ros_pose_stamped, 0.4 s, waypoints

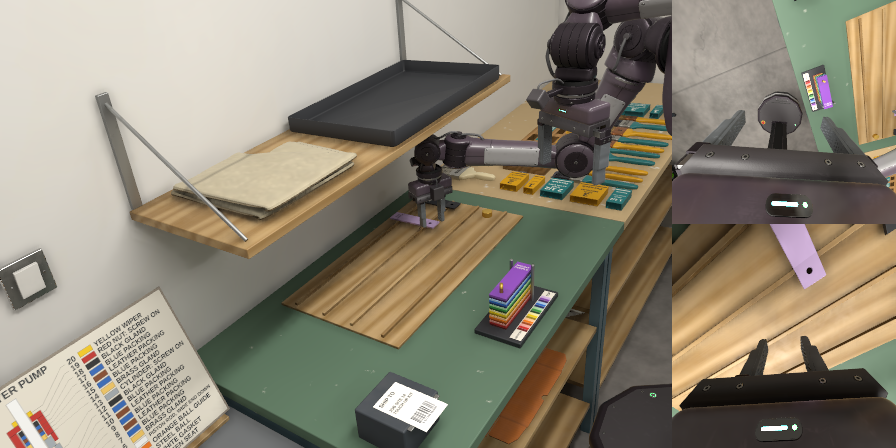R 444 -551 92, 0 0 -100, -100 5 0, 47. L 512 -6 445, 0 0 -100, 0 -100 0, 110. Base. Camera 1275 714 909, -35 -81 -47, -88 45 -13
right_pose: {position: {x: 0.4439, y: -0.5513, z: 0.0916}, orientation: {x: -0.689, y: 0.725, z: -0.001, w: 0.002}}
right_gripper: {position: 0.0468}
left_pose: {position: {x: 0.5118, y: -0.0055, z: 0.4455}, orientation: {x: -1.000, y: 0.000, z: 0.001, w: 0.001}}
left_gripper: {position: 0.1100}
base: {forward: 0.0000, left: 0.0000, turn_left: 0.000}

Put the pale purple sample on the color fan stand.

right_pose: {position: {x: 0.4095, y: -0.6833, z: 0.0722}, orientation: {x: -0.841, y: 0.541, z: 0.000, w: -0.001}}
left_pose: {position: {x: 0.5121, y: -0.0053, z: 0.4453}, orientation: {x: -1.000, y: 0.001, z: 0.001, w: 0.001}}
base: {forward: -0.0001, left: 0.0000, turn_left: 0.000}
